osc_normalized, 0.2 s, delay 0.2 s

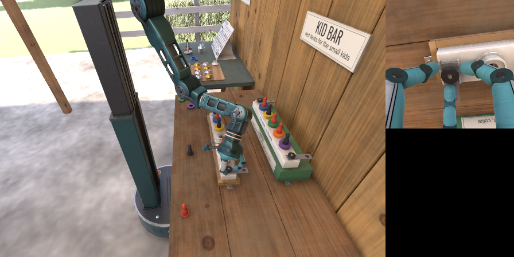R 332 -381 75, 0 1 -100, 66 75 1, 37, tips 0 -26 152, 23 13 152, -23 13 153. Base. Camera 155 -908 747, 5 77 -64, 99 -11 -5

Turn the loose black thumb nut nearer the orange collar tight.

[-0.002, 0.001, -0.005, -0.002, -0.007, 0.594, 0.50, 0.000, 0.000, 0.000, 0.000, 0.000, 0.000, 0.000, 0.000, 0.000, 0.000, 0.000, 0.000]
